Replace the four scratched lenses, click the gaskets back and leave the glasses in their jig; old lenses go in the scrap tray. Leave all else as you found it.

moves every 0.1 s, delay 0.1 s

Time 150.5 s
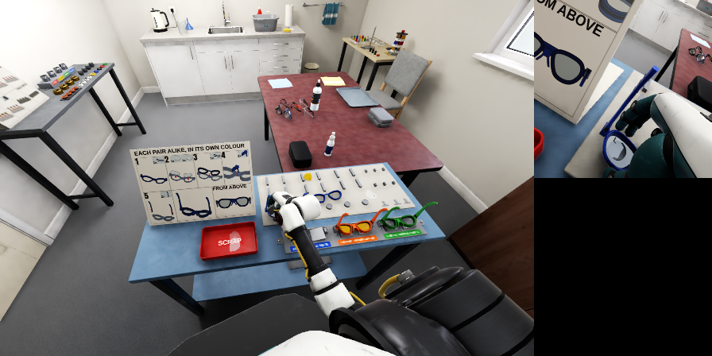C547 R506673363472596503475490596045t515517624i524577626m506577625r490540566l479539560e546636262 E477547

Rt500504500i500494500m500495500
Rt500499500i500499500m500495500
Rt500503500i500498500m500499500
Rt501511498i499496499m500497499r500500498l500500498
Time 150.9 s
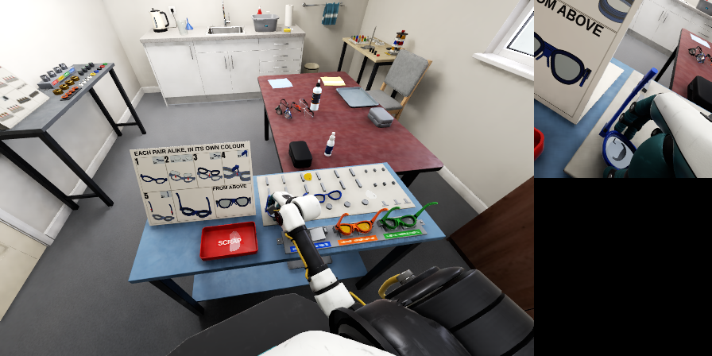C547 R506673363472596503475490596042t515516625i524574626m506573625r490540566l479539560e547636262 E477547

Rt501518497i499492498m500495498r500500497
Rt501518496i499491498m500493498l501500497
Rt501518497i499489498m500491498r500500497
Rr500500497l501501497
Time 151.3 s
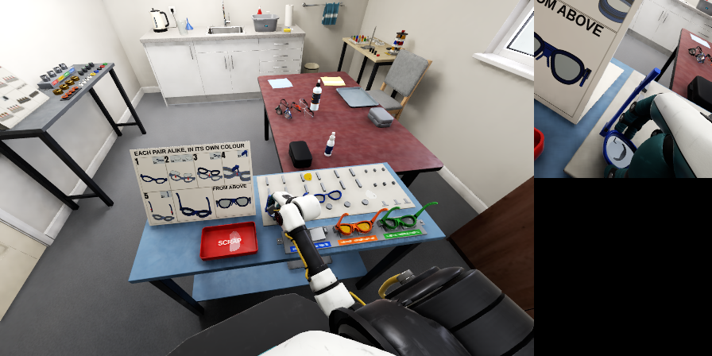C547 R506673363472596503475490596039t515519624i524573625m506573625r490540563l479539557e547636262 E477547

R499494499i499490498r500500497
R499486499t502518496r500500497l500500498
R499480500r500501497l500500498
R500478500
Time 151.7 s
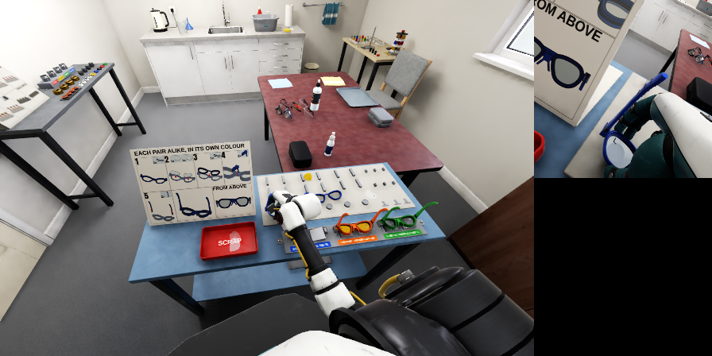C547 R506670363472596503475490596039t515519624i524573625m506573625r490540560l479540554e547636262 E477547

R502481497r500501498l500501498
R506486492499500499500
R512493485499500497500
R519499476500500496500r500501499l500501499
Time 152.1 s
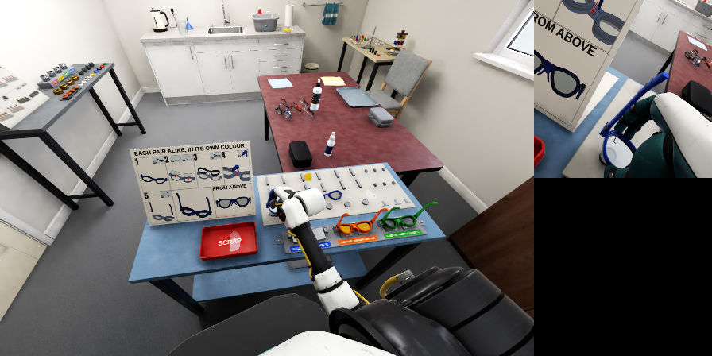C547 R508663361472596502475491596039t515519624i524573625m506573625r490541558l478541552e549636262 E477547

R524503469500500496500
R526504467500500495500
R525503467499500495500r499501499
R525503467499501495500
